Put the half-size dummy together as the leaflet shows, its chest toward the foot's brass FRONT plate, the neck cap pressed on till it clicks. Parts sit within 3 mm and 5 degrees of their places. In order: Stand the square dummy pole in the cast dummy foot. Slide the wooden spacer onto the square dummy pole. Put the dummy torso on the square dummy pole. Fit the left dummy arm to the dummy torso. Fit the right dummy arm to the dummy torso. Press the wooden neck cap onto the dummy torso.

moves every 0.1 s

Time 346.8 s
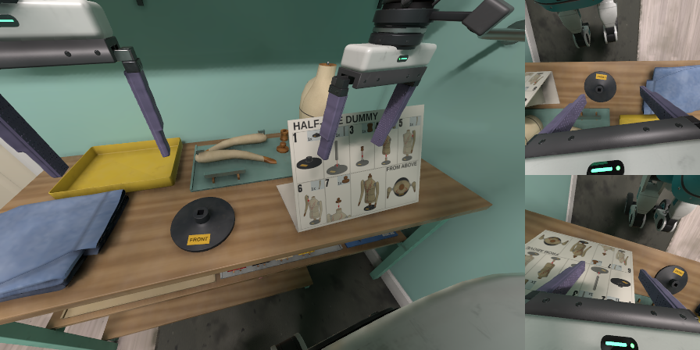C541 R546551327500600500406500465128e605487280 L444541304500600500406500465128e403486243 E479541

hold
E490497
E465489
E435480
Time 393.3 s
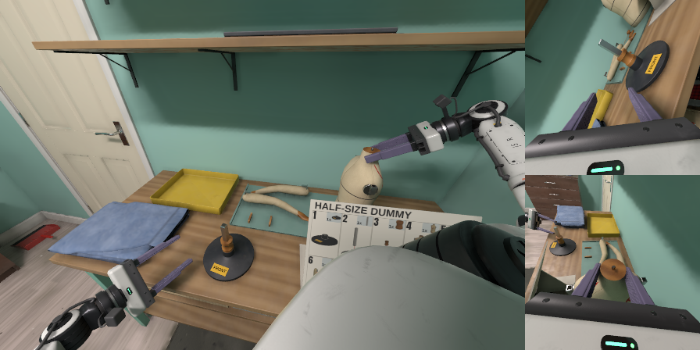C533 R588568383427558537545500589057e617555291 L437628336555515582543579456075e412592211 E453533

R499485500
R499485500
R500486500
R501489500
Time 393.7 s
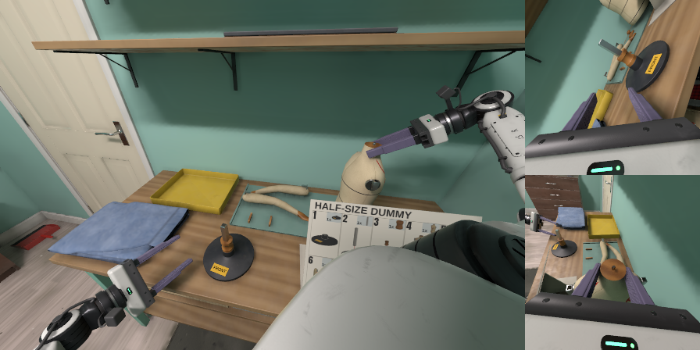C533 R588564383428559536545501589057e617553293 L437628336555515582543579456075e412592211 E453533

hold
R500497499
hold
hold
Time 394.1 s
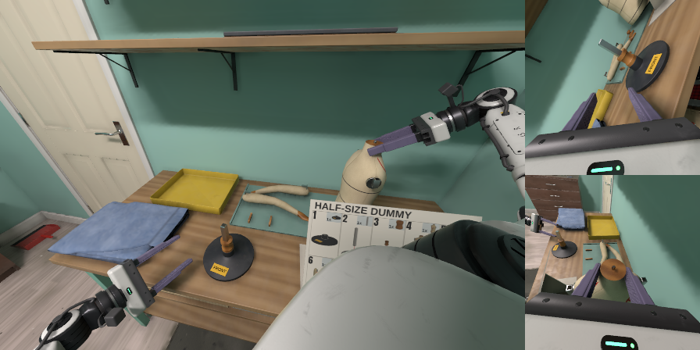C533 R588562383427558536545500589057e617552293 L437628336555515582543579456075e412592211 E453533

hold
hold
R499497500
hold
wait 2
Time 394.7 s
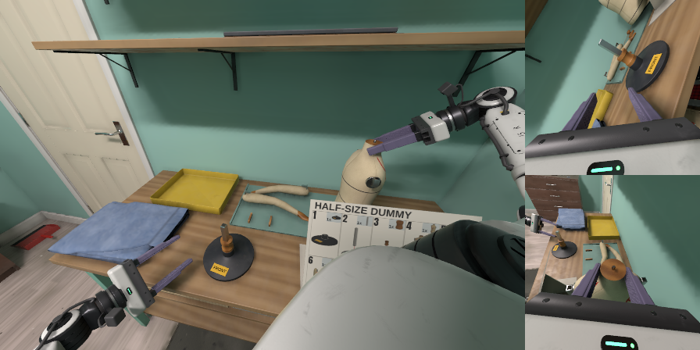C533 R588561384427558536545500589057e617552293 L437628336555515582543579456075e412592211 E453533

R498497496501504500500e502507490
R496496493501510500500e505511480
R491494492500514501500e505513472
R483493492500515501500
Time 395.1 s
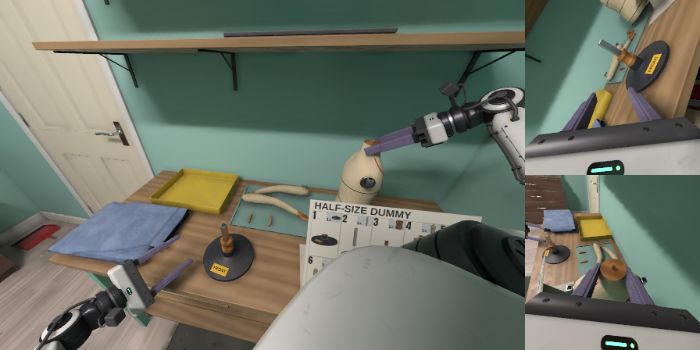C533 R586561382433558546557500582057e619556285 L437628336555515582543579456075e412592211 E453533

R473492494500516501500
R465491495500515500500
R459489497500514500500
R456489499500513501500e502490498
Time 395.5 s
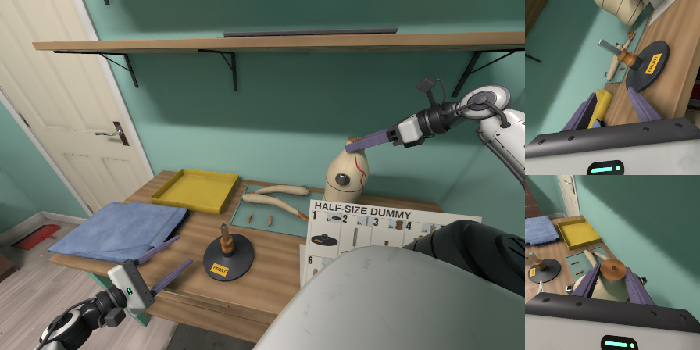C533 R572558380447558561575499566056e620556275 L437628336555515582543579456075e412592211 E453533

R455490500500512501500e501488507
R454490500500511501500e501483513
R453490501500510501500e499479522
R453490501500510501500e496479531
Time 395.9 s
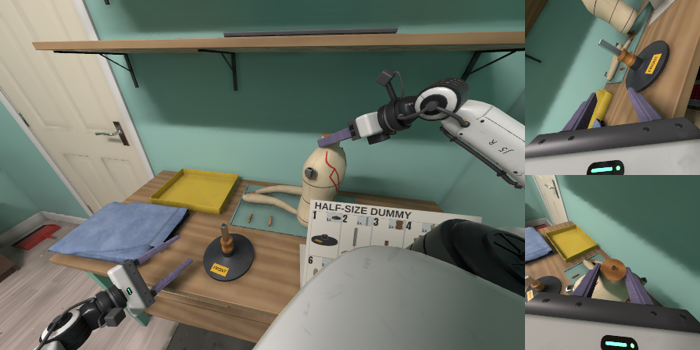C533 R549554381459558570586500550056e621549281 L437628336555515582543579456075e412592211 E453533

R453489501500509500500e491481542
R453490501500509500500e485483550
R453490502501509501500e478486555
R453489502501509502500
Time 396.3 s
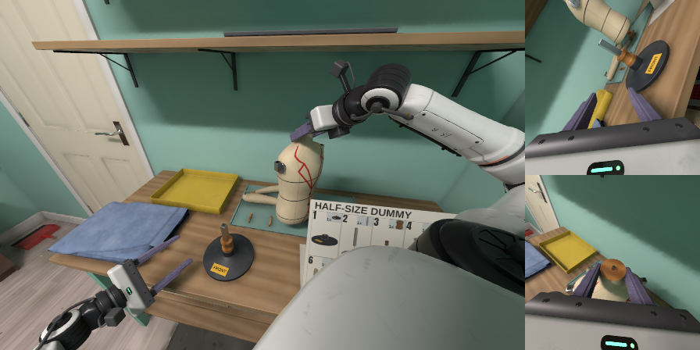C533 R528550382470559575593499537056e614541302 L437628336555515582543579456075e412592211 E453533

R453489501501509501500
R453490501501509501500
R453490500501509501500
R453489499500508501500
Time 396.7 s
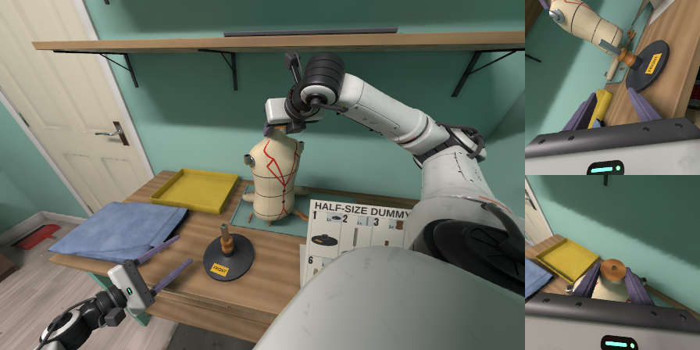C533 R510547382480559579597499525056e592539329 L437628336555515582543579456075e412592211 E453533

R453489499500508501500
R452489499501508501500
R452489498501509501500e434486520
R453488497501509501500e440476511
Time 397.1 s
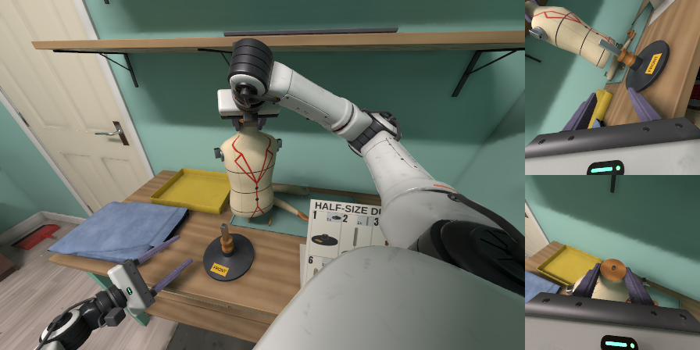C533 R487542382493559581600499509056e562535343 L437628336555515582543579456075e412592211 E453533

R454487495501509501500e444469503
R454488494501509500500e446464496
R457487493501509500500e449464490
R459486492501509501500e451466485
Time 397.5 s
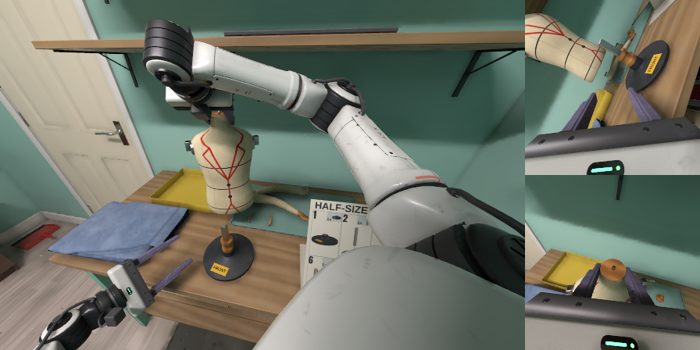C533 R470538380504558581600499496056e537521342 L437628336555515582543579456075e412592211 E453533

R463487490500509501500e453469481
R466487488501510500500e454473477
R472486484501511500500e457473472
R477485480501511500500e461472468
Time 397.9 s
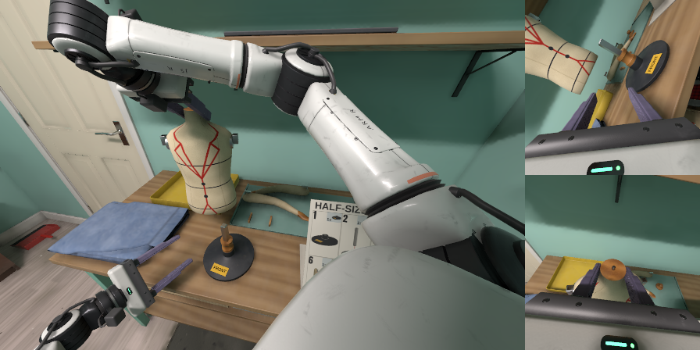C533 R455533375518559579598499479056e516508332 L437628336555515582543579456075e412592211 E453533

R486485475501512500500e469470465
R496485471501513500500e477469463
R507486470501512500500e489469465
R516487469501511500500e499469469
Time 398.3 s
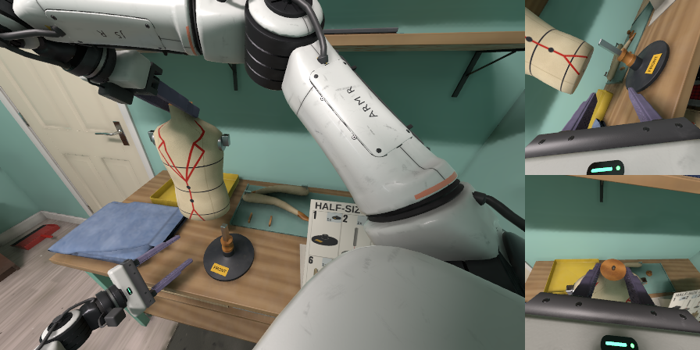C533 R454527362534559574591499459056e506495317 L437628336555515582543579456075e413592211 E453533

R523490471501509500500e507471475
R526492472501508500500e512474479
R528493474501508500500e515477481
R528494476500507500500e516479483
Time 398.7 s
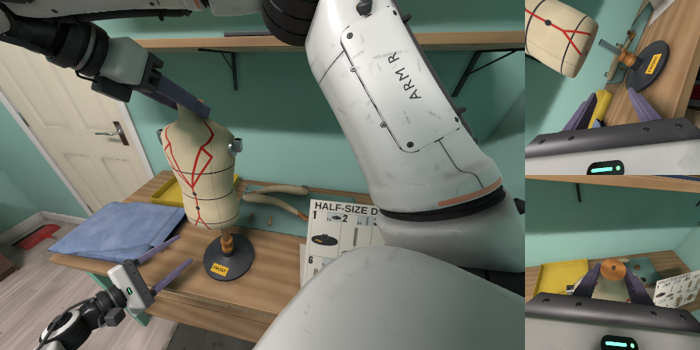C533 R465524350542558570585500448056e511484307 L437628336555515582543579456075e412592211 E453533

R524498480500505499500e514484487
R519501485500504499500e510490491
R511503491e505494494
R504504495500501500500e501496495
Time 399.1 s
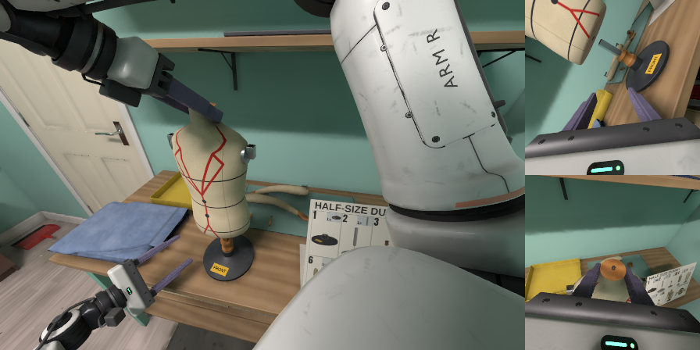C533 R472525345546558567583499444056e516478303 L437628336555515582543579456075e412592211 E453533

R501503497e499498497
R500500499e499500498
Re499500499
hold
hold
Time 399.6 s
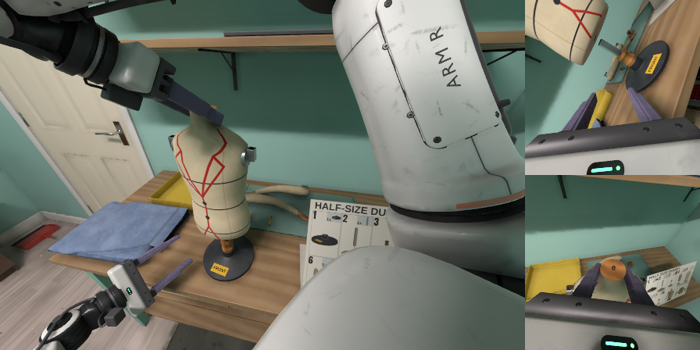C533 R472526345546558567583499444056e516478302 L437628336555515582543579456075e412592211 E453533

R500500500
R500502501
R499505501
R499506500
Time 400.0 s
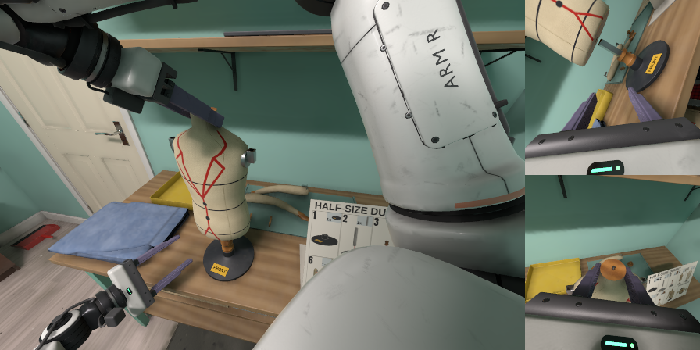C533 R472528345546558567583500444056e515478303 L437628336555515582543579456075e412592211 E453533

R500506500
R500506499
R500505499
R500504499
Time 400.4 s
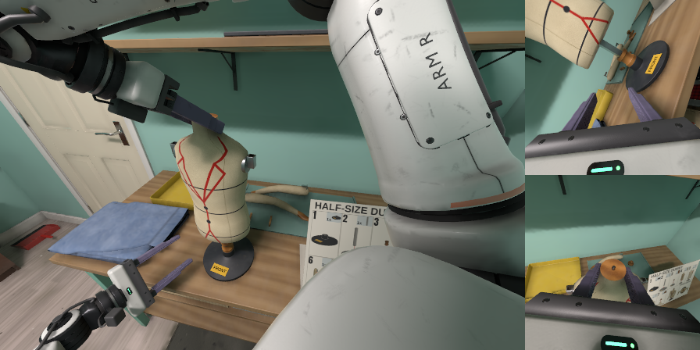C533 R472531345546558567583499444056e515479304 L437628336555515582543579456075e412592211 E453533

hold
hold
hold
R500506499
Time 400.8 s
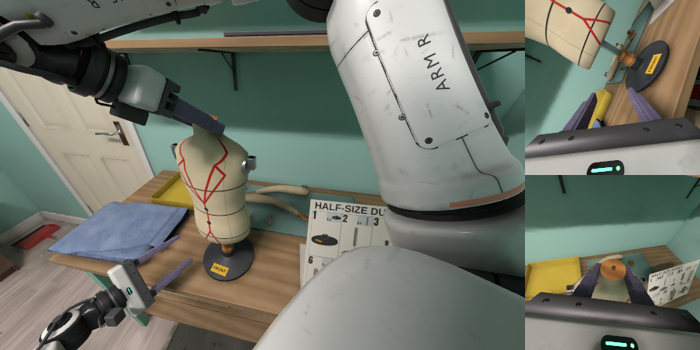C533 R472531345546558567583499444056e515479304 L437628336555515582543579456075e412592211 E453533

R500514499
R500520499500501499500
R500522498
R500522498
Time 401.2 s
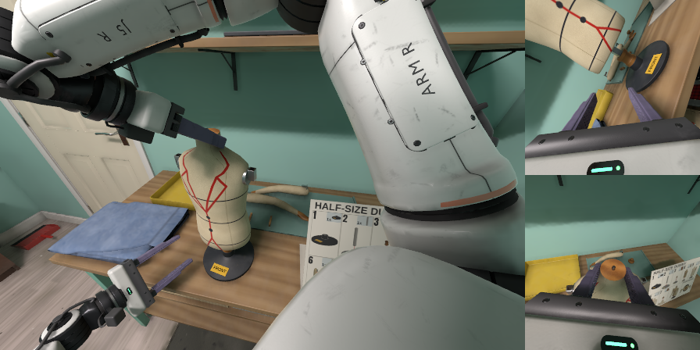C533 R472540345547558567582499443056e513481306 L437628336555515582543579456075e412592211 E453533

R501518498
R501513498
R500508499
hold
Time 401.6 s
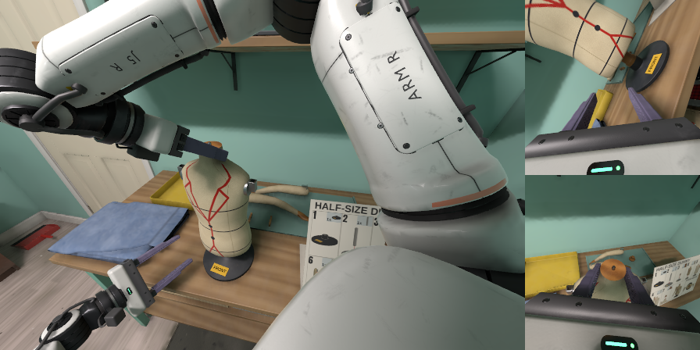C533 R472547345547558567582499443056e511483307 L437628336555515582543579456075e412592211 E453533

R500500499
hold
hold
R500501500500500500524
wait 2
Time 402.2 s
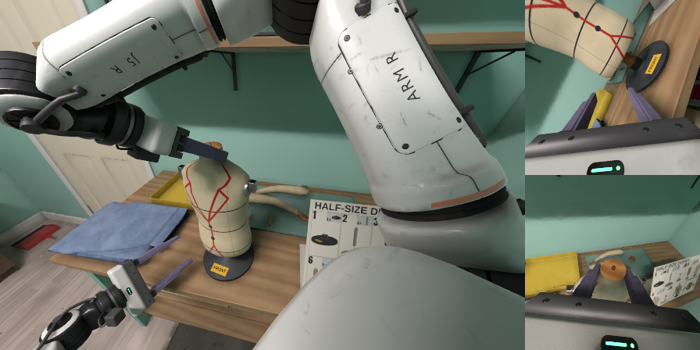C533 R472547345547558567582499443056e511483307 L437628336555515582543579456075e412592211 E453533

hold
hold
hold
R497496495
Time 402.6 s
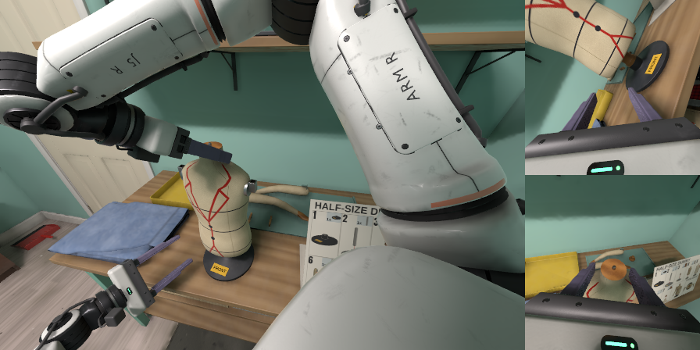C533 R472547345547558567582499443080e511483307 L437628336555515582543579456075e412592211 E453533

R491489486
R490484477499499500490
R494485469496497499500
R505492465493496498500
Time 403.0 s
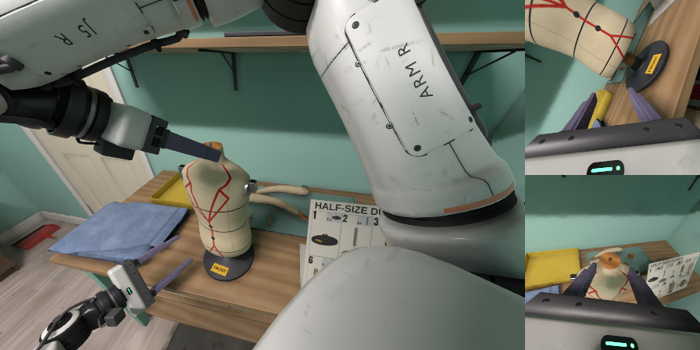C533 R469541334545560566584496446070e509481303 L437628336555515582543579456075e412592211 E453533

R518502463489494496500
R527509464487492496500e525489503
R532513467485491496500e529491507
R533515471484490496500
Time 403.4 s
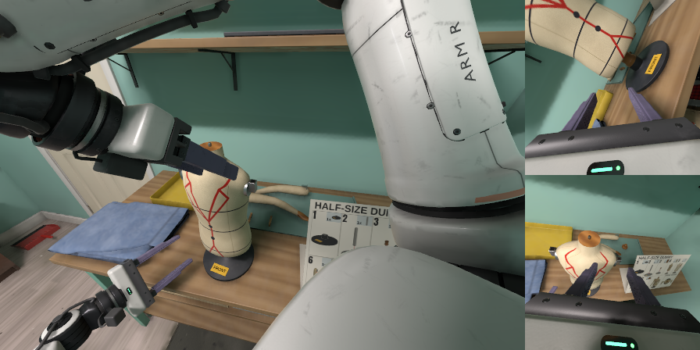C533 R481545318541570559590482459070e519477303 L437627336555515582543579456075e412592211 E453533

R532516476484490497500
R531516482485490497500
R529517487485490497500
R528517493485489498500
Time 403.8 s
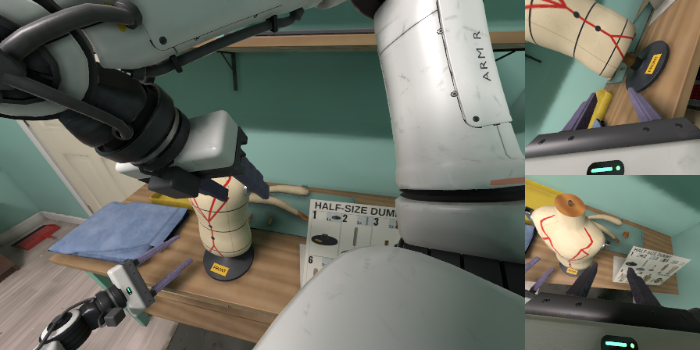C533 R492551312536579550593473477070e532478311 L437627336555515582543579456075e412592211 E453533

R527517499485489499500
R526517506485489499500
R524518511486488499500
R523518517487488500500
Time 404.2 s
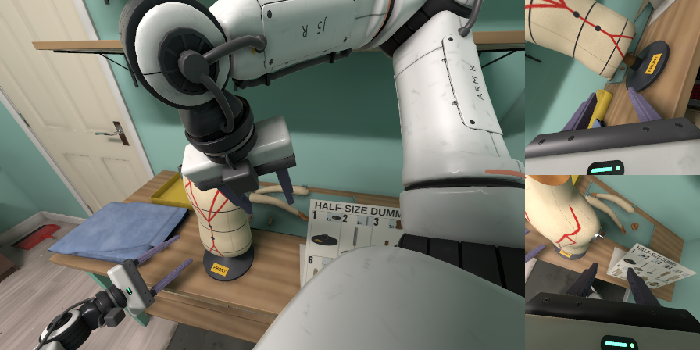C533 R504559313528588538595469501070e550487324 L437627336555515582543579456075e412592211 E453533

R522519524488487500500
R521520531488487501500
R519520536489487501500e547546514
R518520540490486501500
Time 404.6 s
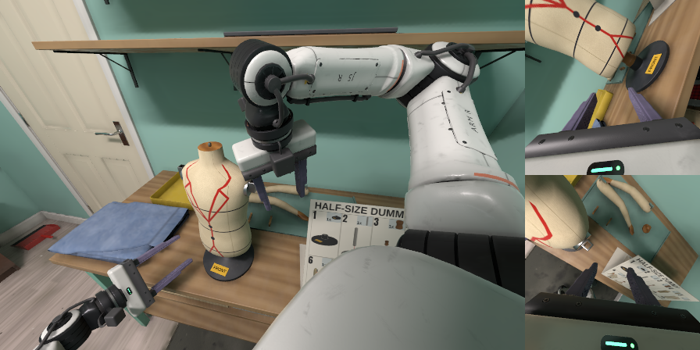C533 R514569328519595524592474529070e571507333 L437628336555515582543579456075e412592211 E453533

R516520542492486502500
R515520545493487502500
R514519546494488502500
R514519546495488502500
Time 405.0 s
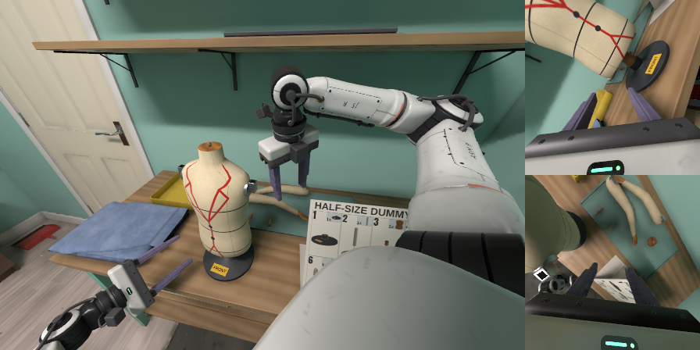C533 R520577347511598515586483549070e585526333 L437628336555515582543579456075e412592211 E453533

R513519547496488502500
R512519548497488502500
R511520549498488503500
R511520549499488503500
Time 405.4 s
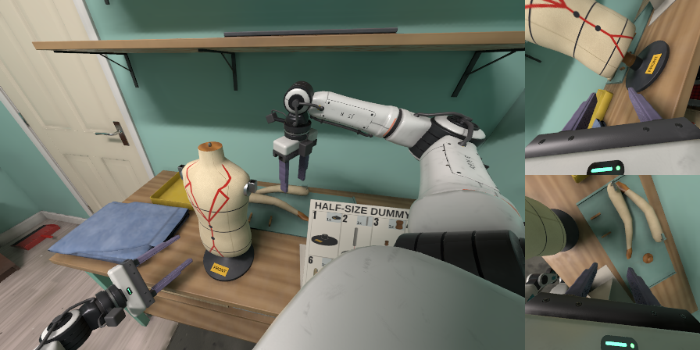C533 R526586368505599510576490565070e590534331 L437628336555515582543579456075e412592211 E453533

R511520548500488502500
R511521548500487502500
R511522547500487502500
R512523547501487502500
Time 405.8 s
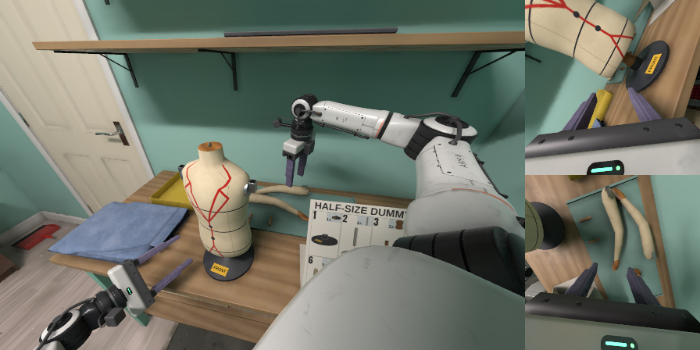C533 R532596388500600508562493578070e588535332 L437628336555515582543579456075e412592211 E453533

R512524546503487502500
R513525545504487502500
R514526544504486502500
R516528542504486501500
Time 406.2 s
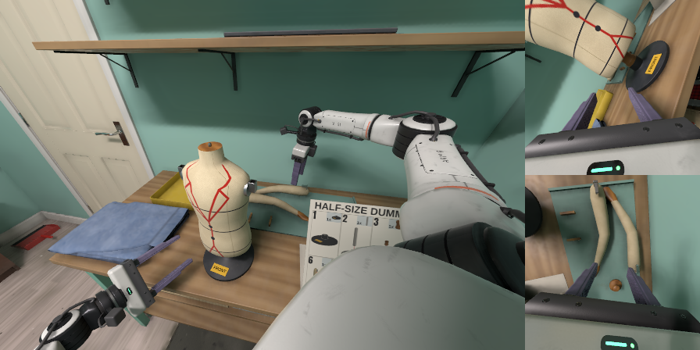C533 R538608407495599511545492589070e582534336 L437628336555515582543579456075e412592211 E453533

R518530539506485501500
R518532535507485501500
R518533531507486500500
R513532526506489500500
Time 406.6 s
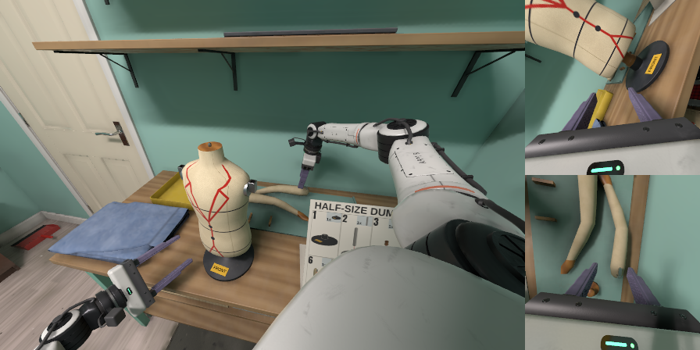C533 R546621419492598516527486595070e576538339 L437628336555515582543579456075e412592211 E453533

R507529519505492500500
R503520512
R500508506502499500500
hold
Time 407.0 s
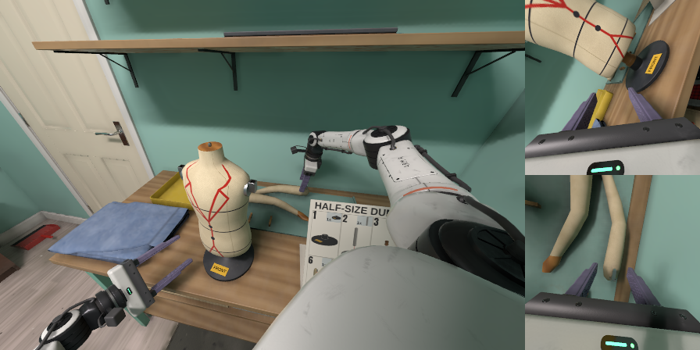C533 R549630424491598520520482596070e571542341 L437628336555515582543579456075e412592211 E453533

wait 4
R499500500
hold
hold
hold
R499508502
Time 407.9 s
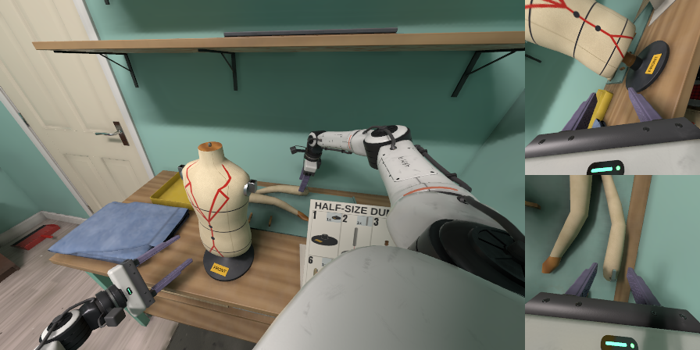C533 R549630425491598520520482596070e571542341 L437628336555515582543579456075e412592211 E453533

R498515503
R498519503
R498520504
R498519504
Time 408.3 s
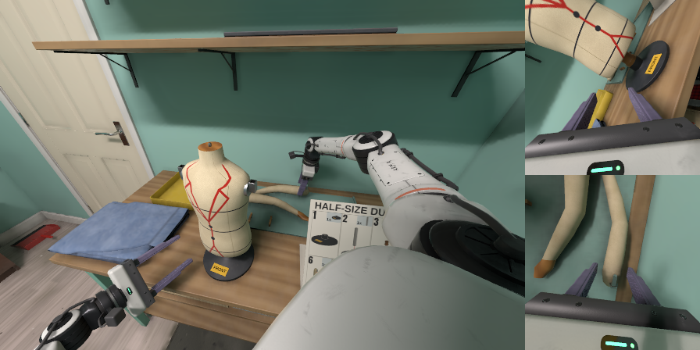C533 R548637426491598520520482596070e566546343 L437628336555515582543579456075e412592211 E453533

R498516503
R499511502
R500508502
hold
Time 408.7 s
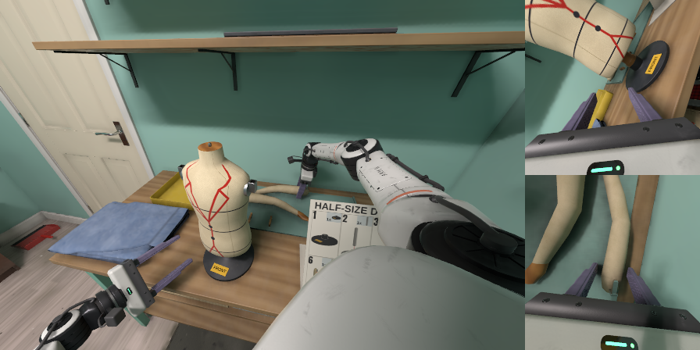C533 R547643427491598520520482596070e561551343 L437628336555515582543579456075e412592211 E453533

hold
R500500500
R500500500500500500460
R500500500500500500460
R500500500500500500460
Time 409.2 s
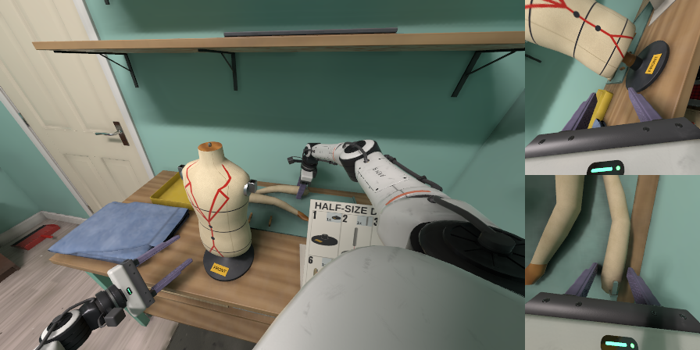C533 R547643427491598520520482596070e561551343 L437628336555515582543579456075e412592211 E453533

R500500500500500500460
R500500500500500500490
R500500500500500500490
R499496500500501500490
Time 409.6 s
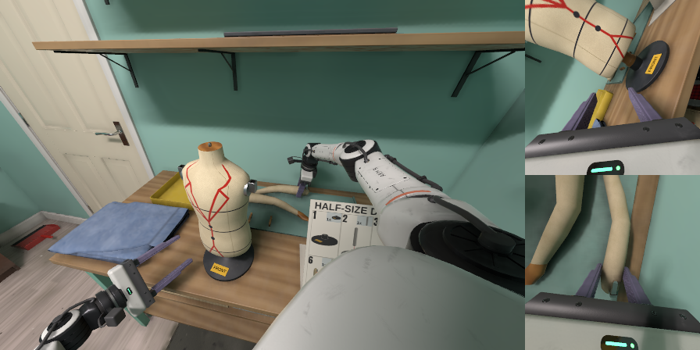C533 R547643427491598520520482596049e561551343 L437628336555515582543579456075e412592211 E453533

R498488499499501500500
R493479496498503501500
R486472491498507503500
R479468486496510504500
